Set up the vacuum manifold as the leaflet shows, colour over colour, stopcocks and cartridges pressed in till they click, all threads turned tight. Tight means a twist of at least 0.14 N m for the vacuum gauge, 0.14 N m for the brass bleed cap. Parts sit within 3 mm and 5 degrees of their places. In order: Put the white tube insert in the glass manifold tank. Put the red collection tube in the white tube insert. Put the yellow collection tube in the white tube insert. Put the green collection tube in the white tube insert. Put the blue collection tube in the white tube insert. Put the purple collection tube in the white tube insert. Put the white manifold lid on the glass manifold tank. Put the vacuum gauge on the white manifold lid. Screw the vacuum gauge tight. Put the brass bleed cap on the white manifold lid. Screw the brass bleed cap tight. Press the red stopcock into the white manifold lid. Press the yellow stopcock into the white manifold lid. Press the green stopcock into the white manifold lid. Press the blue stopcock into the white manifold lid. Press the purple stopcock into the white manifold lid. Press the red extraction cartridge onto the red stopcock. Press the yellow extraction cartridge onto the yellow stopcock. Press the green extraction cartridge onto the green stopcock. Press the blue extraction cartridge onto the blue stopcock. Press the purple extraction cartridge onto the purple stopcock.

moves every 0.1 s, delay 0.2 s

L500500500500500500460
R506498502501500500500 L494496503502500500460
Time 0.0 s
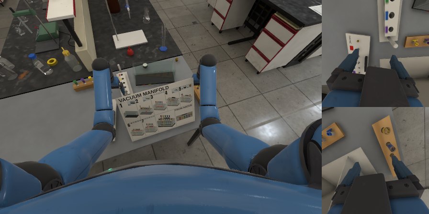C561 R559673375500600500600500506094e557637298 L431673368500600500600500506094e441637292

R515496505502500500500 L484491507505500500460
R521493508504500500500 L482484510511500502500
R524490509506500500500 L488477509519500503460
R519484509512500499500 L489477503517499503461
R511478507518500498500 L484482494509496502500
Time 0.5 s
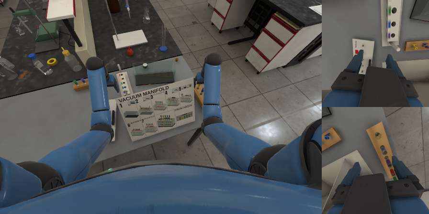C561 R565671377500600503600500506094e559637299 L426669371499600509600500506068e439637291

R508477500516501498500 L470489485502492501500
R510478492508503499500 L453496476497488500500
R519482482504507500500 L443501471496486498500
R531488471504511500500 L441503469496485498500
R539493464504513500500 L441503468495485499500
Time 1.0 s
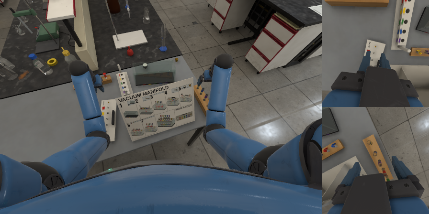C561 R574659377503596527600497502094e561641293 L408661365493597522598502521029e435640285

R542496460504513500500 L442503468495485499500
R542499459505514500500 L442503468496485498500
R542502460505514500500 L441504469496484498500
R542503461504514499500 L441504470496484498500
R542504461504514499500 L441505470496485498500
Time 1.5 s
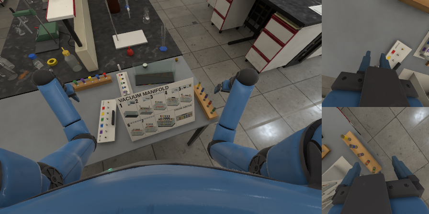C561 R595656356510593535597498477094e565647277 L375663347493599512588501548029e422639281

R542505461505514499500 L441505470496485497500
R543507460505514498500 L442504469497485497500
R541510461504513498500 L444504470497485498500
R537514465503512498500 L445505471497486498500
R528518474502509498500 L454506476498488498500
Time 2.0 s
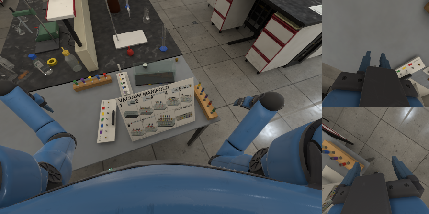C561 R617659336520590539589500454094e565651261 L345666331496600504572500569029e405632279

R517519485501505498500 L467507483499491498500
R508514493500503499500 L481505492499495499500
L493501498
hold
hold
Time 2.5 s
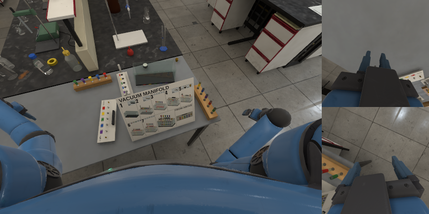C561 R630667324528588539581500442094e561652254 L324669320501600500557500582029e391622278

L501500500
R500500500
B500500499
B502500492
B506499481
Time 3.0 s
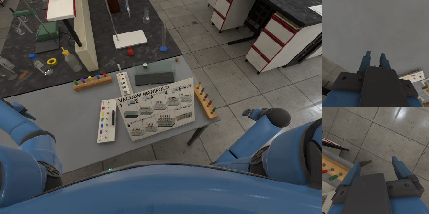C561 R630667324528588539581500442094e560652254 L324669320500600500557500582029e390622278

B511499468
B515499456
B518498446
B520497439
B522497432
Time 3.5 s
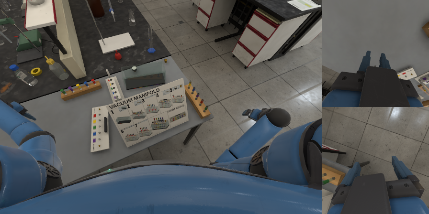C561 R630667325528588539581500442094e560652254 L324669320500600500557500582029e391622279

B523497428
B523497427
B523497427
B522497430
B521497436
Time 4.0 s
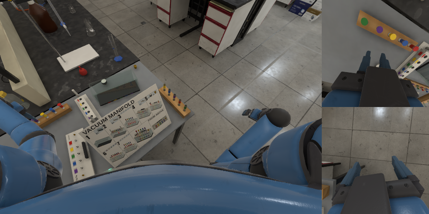C561 R630667324528588539581500442094e560652254 L324669320500600500557500582029e389622273

B518497444
B515498453
B511499464
B508500477
B503500489
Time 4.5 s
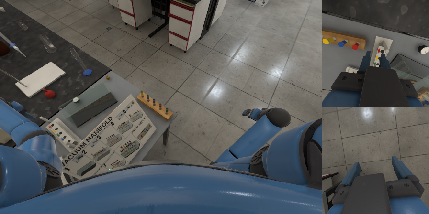C561 R630668324528588539581500442094e560652253 L324669320500600499557500582029e389622275

hold
hold
hold
hold
hold
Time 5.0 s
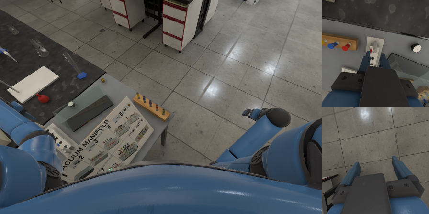C561 R630667324528588539581500442094e561652254 L324669320500600500557500582029e391622278

hold
hold
hold
L500506499
L501512500
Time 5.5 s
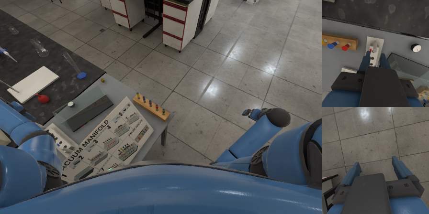C561 R630668324528588539581500442094e560652253 L324669320500600500557500582029e391622278

L501510500
L501505501
L500501500
hold
hold
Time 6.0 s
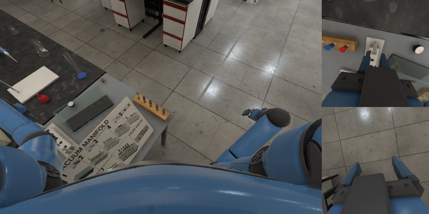C561 R630667324528588539581500442094e560652254 L324673320500600500557500582029e391623278

L500500500
L499502500
L497510501
L495520502501500501500
L496531501
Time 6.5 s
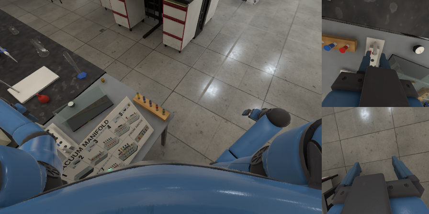C561 R630667324528588539581500442094e560652254 L323674320500600500557500582029e391623278

L498538500
L500534500
L501525500
L502513499
L503504498
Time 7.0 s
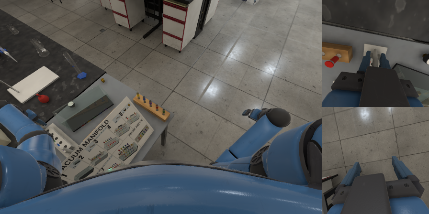C561 R630667324528588539581500442094e560652254 L322690321500600500557500582029e390621278

hold
hold
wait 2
L500500500500500500471
hold
hold
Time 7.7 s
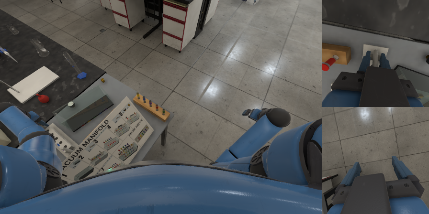C561 R630667324528588539581500442094e560652254 L323694320499600501557500582029e390622278

hold
hold
hold
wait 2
L500492499
L500479499
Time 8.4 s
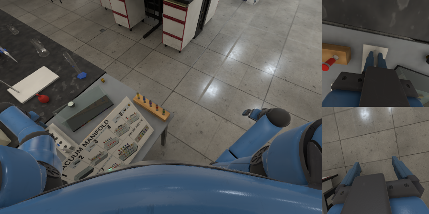C561 R630667324528588539581500442094e560652254 L323694320499600501557500582014e390622278

L501465500
L501452500
L501454499
L501464499
L500478500
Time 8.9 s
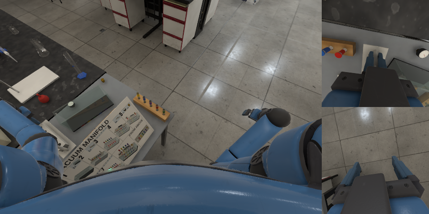C561 R630667324528588539581500442094e561652254 L323677320498600501557500582014e392624277

L500491500
hold
L501498500499500498500
hold
L501498499498500498500
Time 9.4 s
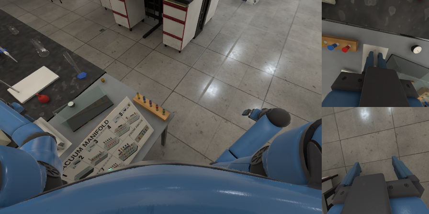C561 R630667324528588539581500442094e561652253 L323670320498600501557500582014e392623277

hold
hold
R500498500 L501496499
R500492500e500492500 L501490499e500492500
R501483499e500484500 L501482500e499483500
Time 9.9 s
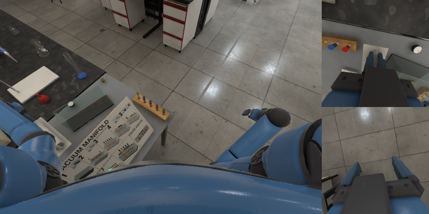C561 R630667324528588539581500442094e560652254 L323670320499600500557500582014e391622278

R501477499e501480501 L501475500e499478501
R501477499e502480501 L501475499499500498500e499479501
R501481500e500481500 L501478499e499480500
R500482500e500481500 L501480499e499480500
R500482500e500481500 L501480499e500480500
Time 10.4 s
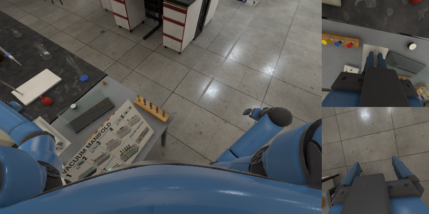C561 R630665324528588539581500442094e561653254 L323668320499600501557500582014e391623278

R500483500e499481499 L500482500e500481500
R501489499e497482498 L501487500e500482500
R501496499e497489498 L501494499e500490500
Re499497499 L501498499e500497500
hold
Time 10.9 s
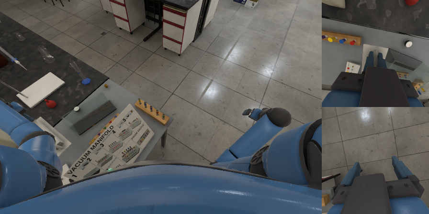C561 R630667324528588539581500442094e561652254 L323669320499600501557500582014e391622278

hold
hold
B500497500
B500488500
B500474499
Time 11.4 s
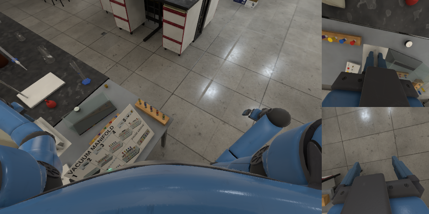C561 R630667324528588539581500442094e561652253 L323670320499600501557500582014e391622277

B500464499
B500462499
B500468499
B500480499
hold
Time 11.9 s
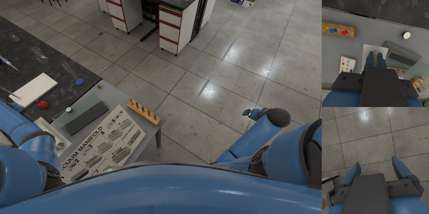C561 R629668324528588539581500442094e557652253 L323669320499600501557500582014e388622277

hold
R490494499
hold
hold
hold
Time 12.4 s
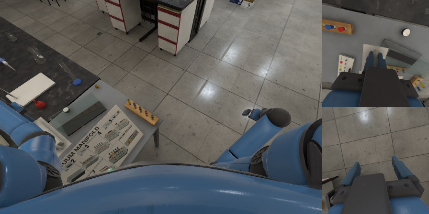C561 R631666324528588539581499442094e564652254 L324671320500600500557499582014e394622278

hold
hold
hold
hold
L501491500499495498500
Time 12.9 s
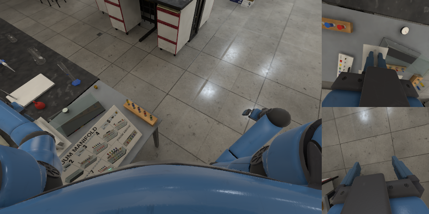C561 R629668324527588539581500442094e559652254 L323669320499600500557500582014e389622278

L507480502499490499500
L511480504499485499500
L512488504499480499500
L511494503499477499500
L510498503499477499500
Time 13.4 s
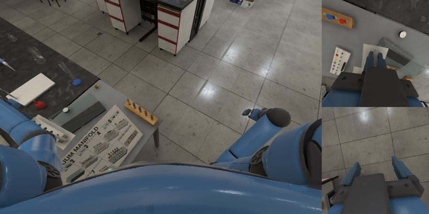C561 R630667324528588539581500442094e561652254 L325665321500600500544500590014e391622279

L509501504499478498500
L509502504499478498500
L511501504500478499500
L512501504500478499500
L512502504500478498500
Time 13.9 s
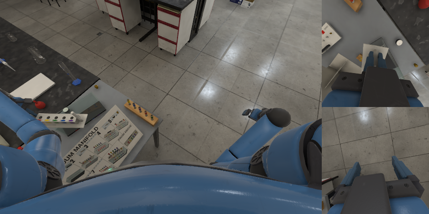C561 R630667324528588539581500442094e561652254 L331664324500600499501501600014e395625279

L511503504500478498500
L511506503500477498500
L510508503500478499500
L510510504501479499500
L510512504501480498500
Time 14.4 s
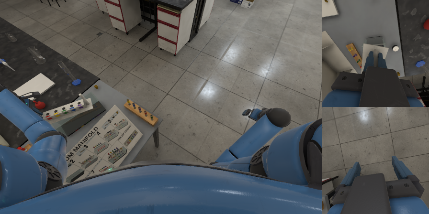C561 R630667324528588539581500442094e560652254 L337668326500600499453501588014e398627279

L507515503501486498500
L504516501501494499500
L502511500
L501504500
hold
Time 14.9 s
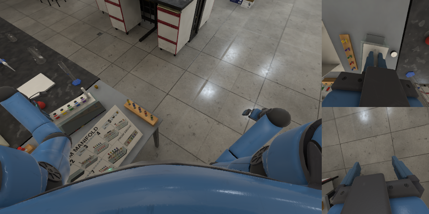C561 R630667324528588539581500442094e560652254 L340676327500600499432501573014e401630279

L500499499
hold
hold
L501498500501500500500
hold
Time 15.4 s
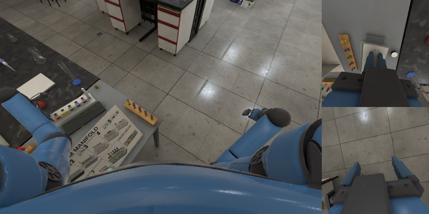C561 R630667324528588539581500442094e561652254 L340677328501600500432501573014e402630279

L503499500502499498500
L506499501504499496500
L506501501505499496500
L503503500504500497500
L500505499503500497500
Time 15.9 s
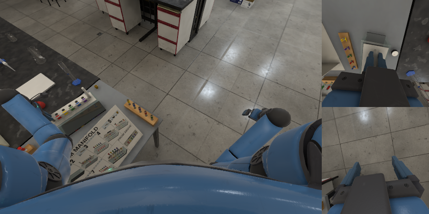C561 R630667324528588539581500442094e561652254 L342678328503600503431500573014e402631278

L499506498
L499504498
hold
L500498500502500499500
hold
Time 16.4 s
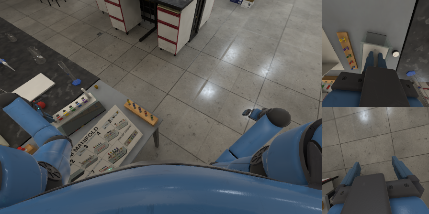C561 R630667324528588539581500442094e561652254 L341681327505600505431500572014e402632276

L501498500
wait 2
L502498500
hold
L502498500
hold
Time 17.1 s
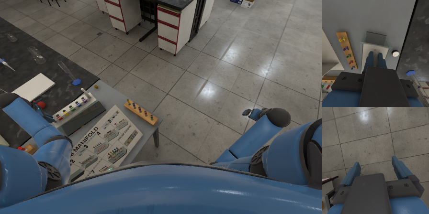C561 R630667324528588539581500442094e561652254 L341681327504600506431499572014e402632276

L501498500
L501499500
L501505500
L501513500500500499500
L501522501499500500500
L502529501499500501500
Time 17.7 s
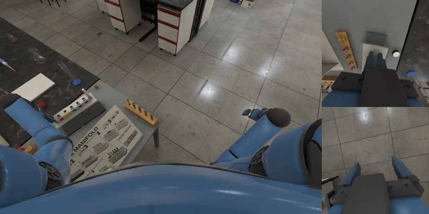C561 R630667324528588539581500442094e561652254 L342683327504600505431499572014e403632276

L502533500500500501500
L502533501500500501500
L501530501
L501525500
L501517500
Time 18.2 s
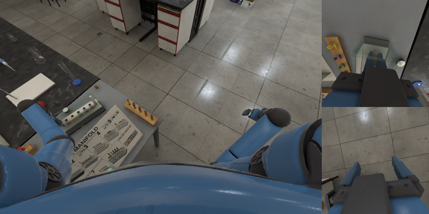C561 R630667324528588539581500442094e561652254 L342701328500600501431500572014e404633277

L501510500
L501503500501500499500
hold
hold
L501500500500500500515
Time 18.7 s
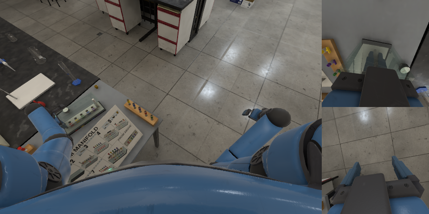C561 R630667324528588539581500442094e560652254 L342708328500600501431500572014e403631278

hold
hold
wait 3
L501499501
L501486501
L501469501
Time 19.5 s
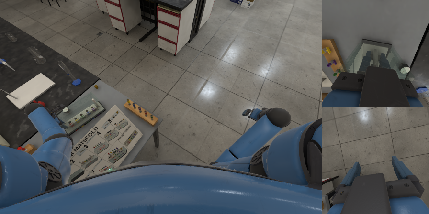C561 R630667324528588539581500442094e560652254 L342708328500600501431500572028e403631279

L501454500
L501446500
L505451505500503500500
L512462512499507501500
L525471524498513502500
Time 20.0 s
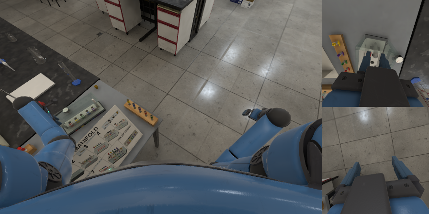C561 R630667324528588539581500442094e560652254 L342690328500600501431499572029e404633277

L536477536497519502500
L543484541497522503500
L546489543498524504500
L549494541498525504500
L550495539499526504500
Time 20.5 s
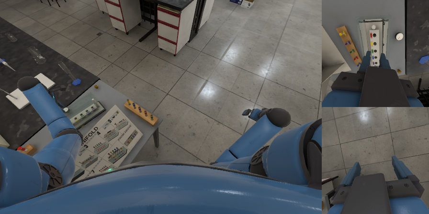C561 R630667324528588539581500442094e561652254 L358674343495600499454499589029e411633285

L552496535499527505500
L554497531500527505500
L557497526501528505500
L560497521501528505500
L562497514501529505500
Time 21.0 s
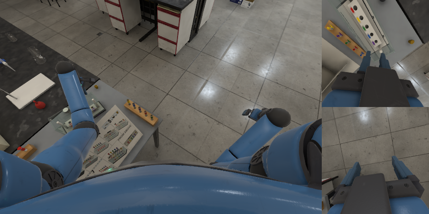C561 R630667324528588539581500442094e560652254 L387672364486599501504499600029e426634292

L562497507502529505500
L563497499503528504500
L563497492503528504500
L562497486503527503500
L561498482503526503500
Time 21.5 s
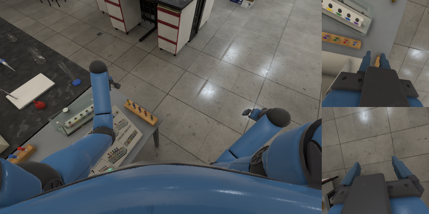C561 R630667324528588539581500442094e560652254 L421670370480597514556500583029e442640287

L560501479504526503500
L559505476504525502500
L558511474503523501500
L555518474503522501500
L543526479503518500500
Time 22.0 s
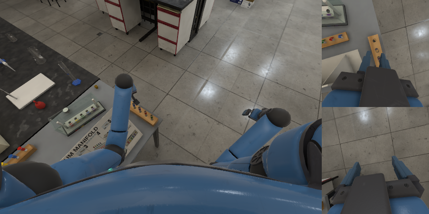C561 R630667324528588539581500442094e560652254 L455670360484594531590500544029e452647270

L530533485502512499500
L516533492501507499500
L506528497
L501518499
L500508500
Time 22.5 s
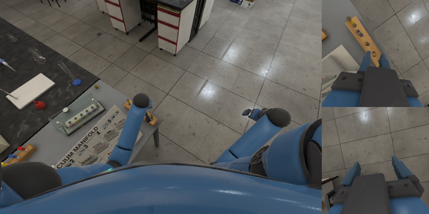C561 R630667324528588539581500442094e560652254 L476684350493592538599500516029e452651256

hold
hold
hold
hold
hold
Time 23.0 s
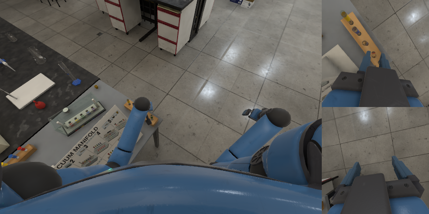C561 R630667324528588539581500442094e560652254 L477690350494592538599500516029e452651254

L499500500
hold
hold
L499511499500500501500
L498521499
L498524500
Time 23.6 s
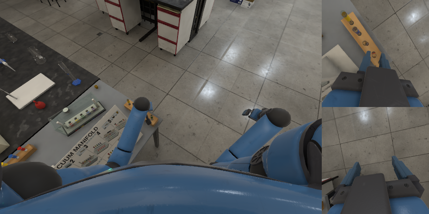C561 R630667324528588539581500442094e560652254 L476690350494592539599500516029e452651254

L499521500
L500512500
hold
hold
hold
